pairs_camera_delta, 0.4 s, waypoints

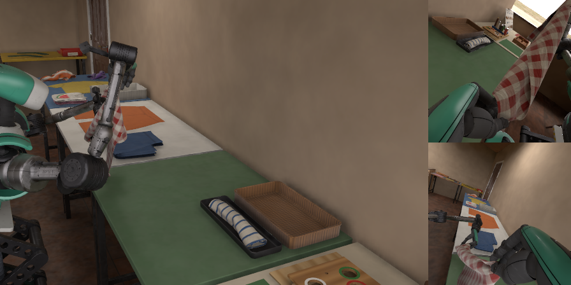R -315 -180 1348, -31 68 66, 1 -70 72, 0, tips 15 39 125, 24 50 126, 4 50 125, -13 47 122, -28 49 110. L -483 -17 1723, -45 69 -57, -89 -32 31, 0, tips 16 -42 125, 25 -51 126, 5 -46 124, -13 -47 122, -28 -49 109. Base. Camera 768, 3 -94 -33

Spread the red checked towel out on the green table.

R: position x=+10 y=+68 z=-8 rotation rx=-7.8 ry=+8.8 rz=+11.8 thumb thumb_x=+3 thumb_y=+27 thumb_z=-12 index index_x=-4 index_y=-16 index_z=-7 middle middle_x=+1 middle_y=-7 middle_z=-4 ring ring_x=+0 ring_y=+1 ring_z=+0 little little_x=+0 little_y=+0 little_z=+0 | L: position x=-16 y=-47 z=+17 rotation rx=+10.9 ry=-5.3 rz=-8.1 thumb thumb_x=+1 thumb_y=-29 thumb_z=-13 index index_x=-5 index_y=+17 index_z=-7 middle middle_x=+0 middle_y=+6 middle_z=-3 ring ring_x=+0 ring_y=+0 ring_z=+0 little little_x=+0 little_y=+0 little_z=+0 | base forward=+0 left=+0 turn_left=+0.0
